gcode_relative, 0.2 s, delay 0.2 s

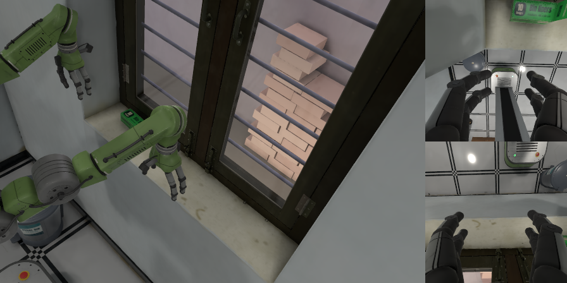R 529 -353 185, 0 0 -100, 0 100 0, 115, tips 18 -66 149, 18 65 149, -18 65 149, -18 -65 149. L 557 146 230, 0 0 -100, 0 -100 0, 62, tips 18 62 146, 18 -16 146, -18 -16 146, -18 64 146. Camera 41 -814 1069, 59 38 -71, 66 -74 15

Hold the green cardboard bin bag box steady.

T1 G91 G1 X0.0 Y0.0 Z0.0 A0.0 B0.0 C0.0 S42.1
T1 M100 (thumb) 0.0 16.3 -1.3
T1 M100 (index) 0.0 -11.5 0.6
T1 M100 (middle) 0.0 -5.8 0.0
T1 M100 (ring) 0.0 5.8 0.0
T2 G91 G1 X0.0 Y0.0 Z0.0 A0.0 B0.0 C0.0 S61.5
